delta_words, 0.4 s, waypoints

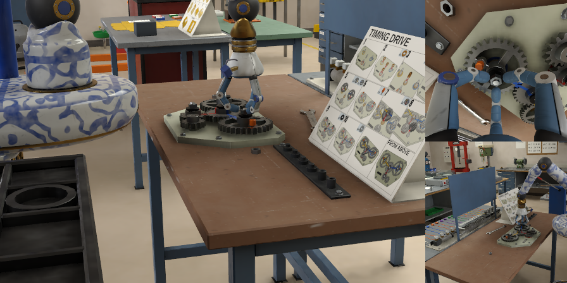R 68 388 1582, 0 100 0, -50 0 87, 27, tips 0 -21 133, 18 11 132, -19 11 133. Base. Camera 452, -1 28 96, 100 3 0

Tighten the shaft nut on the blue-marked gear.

R right 0 ccw 38 close 10t500505500i496497500m504498500
